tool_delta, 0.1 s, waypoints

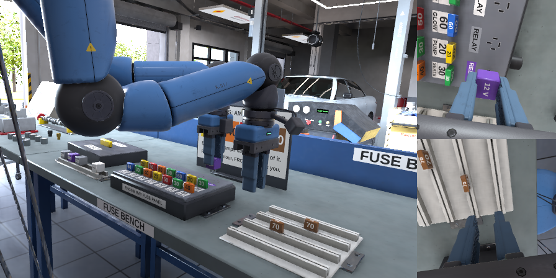R 104 197 614, 1 100 0, -65 1 -76, 24. L 24 202 826, -1 100 0, 65 1 76, 29. Base. Camera 1176, 1 18 98, 100 -5 0

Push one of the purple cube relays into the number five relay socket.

R499500500499500499500 L489503516499499499471 B500500500
